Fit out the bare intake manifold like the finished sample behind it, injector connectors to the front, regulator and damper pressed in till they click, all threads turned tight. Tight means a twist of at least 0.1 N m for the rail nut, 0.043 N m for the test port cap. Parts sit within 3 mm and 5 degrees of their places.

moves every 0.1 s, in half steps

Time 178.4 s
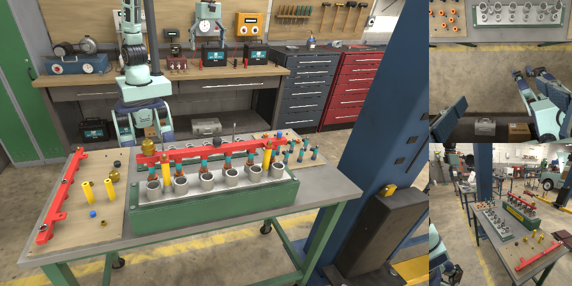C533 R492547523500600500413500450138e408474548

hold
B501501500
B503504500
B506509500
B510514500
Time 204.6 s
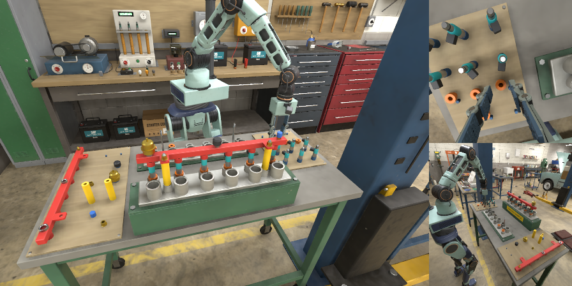C533 R574630467500600500403500474039e520499499

R498534499
R498524499
R497512501
hold
hold
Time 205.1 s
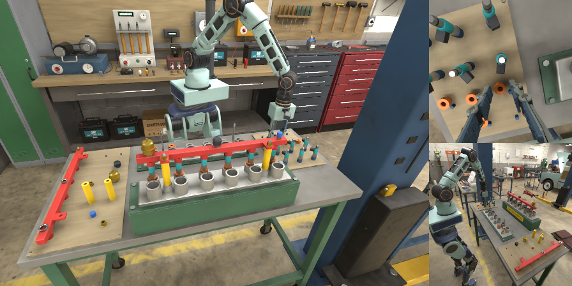C533 R573635467500600500403500474039e522502497

R500500500500498500479
hold
hold
hold
hold
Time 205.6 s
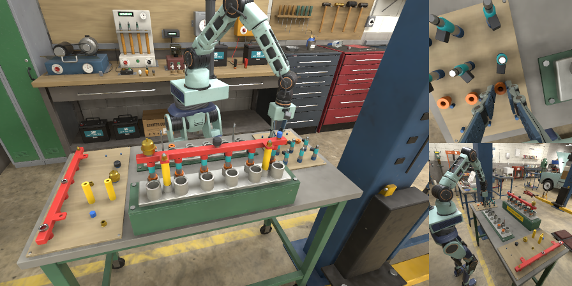C533 R573635467500600500404500474024e522502497

hold
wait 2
R500476500
R494454500
R462454502
R429468505
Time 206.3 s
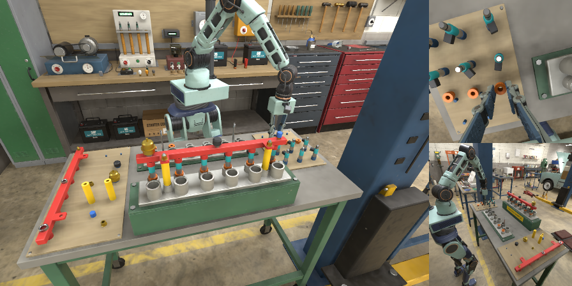C533 R572629467500600500404500473024e517497500

R406476507
R397480508e433460516
R397484508
R396486507
R397488508502502501500
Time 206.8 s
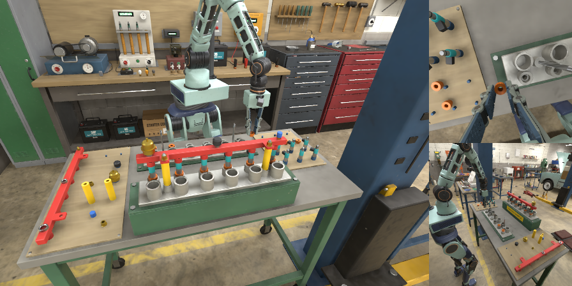C533 R543623469501600499404500473024e500486506

R396490505
R398494497
R396498485
R401498472
R400498463
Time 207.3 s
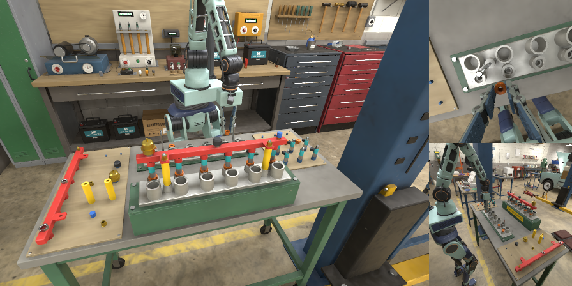C533 R517621468501600500403501474024e486481510

R404498460
R405498459
R403498458
R405498457
R415500461
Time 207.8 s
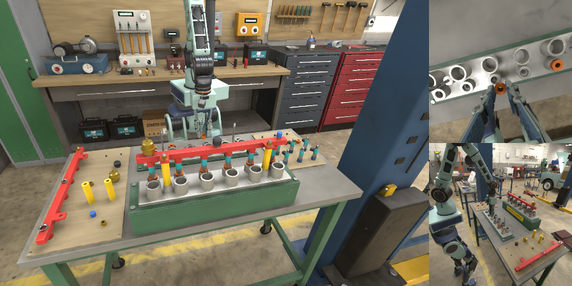C533 R487621456501600500403501474024e475482508

R425502467
R451510478
R473518487
R488514493
R496504498
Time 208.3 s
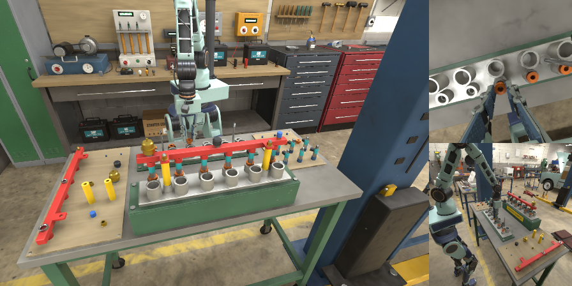C533 R475624450500600500403500474024e470484504

hold
hold
hold
R502504501
R502508501
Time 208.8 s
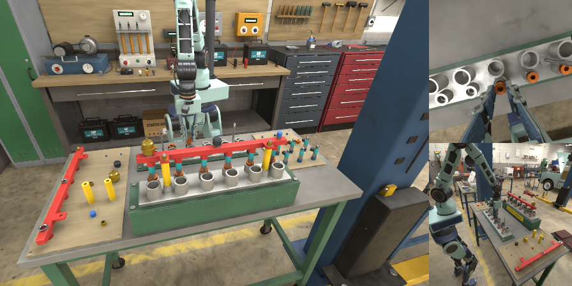C533 R475624451500600500403500474024e470484503

R502508501
R500508500
R500508500
R500508500
R500508500
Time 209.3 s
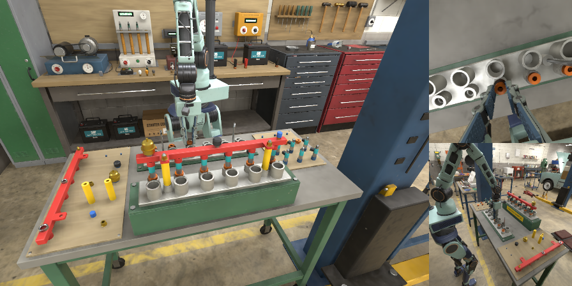C533 R475626451500600500403500474024e470485502

R500510500
R502510501
R502508501500500500512
hold
hold
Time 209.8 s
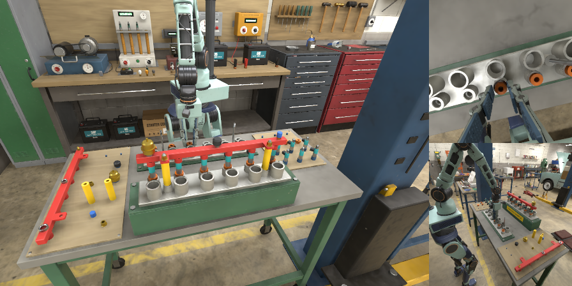C533 R475628451500600500403500474036e470486500

hold
R498500499
hold
hold
hold
R500484500
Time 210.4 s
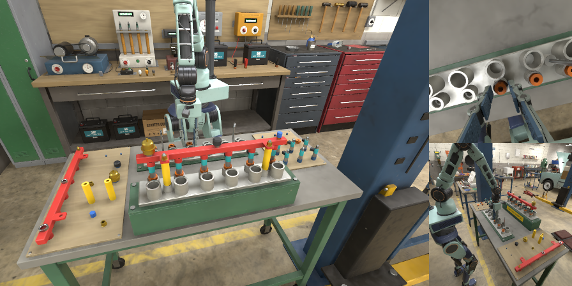C533 R475628451500600500403500474036e470486500

R506470502500500500503
R536468513
R570476524
R591486531e531488519
R596496535
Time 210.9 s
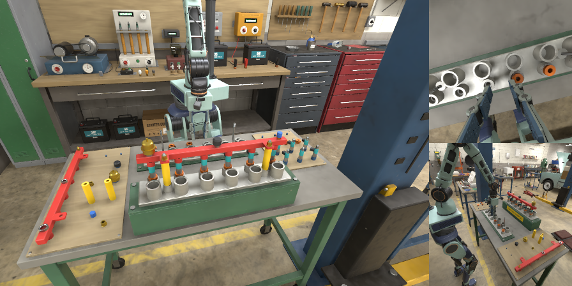C533 R488621455500600500403499474039e476482507

R598502536
R602504535
R598504534
R600504537
R600504535
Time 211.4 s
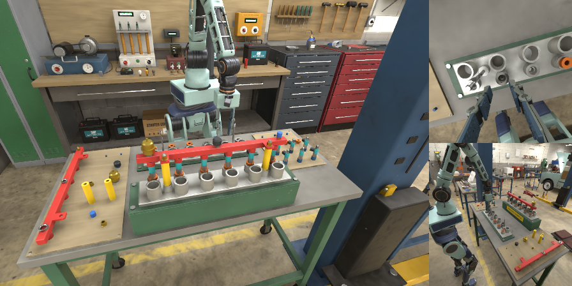C533 R516622465499600500403499474039e488482508

R598504534
R600506535
R598506534
R598504534
R600504535
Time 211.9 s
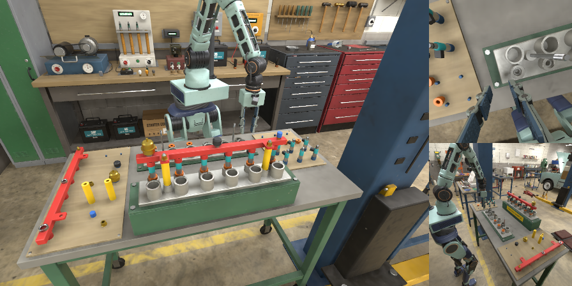C533 R543624474499600500403499474039e502485508

R602504535
R598506534
R600504535e549524496
R597504533
R587506529
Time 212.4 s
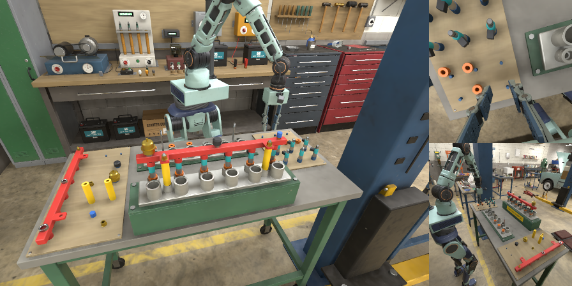C533 R571625483499600500403499474039e517491508

R577508527
R551516519
R529520510
R512514503
hold
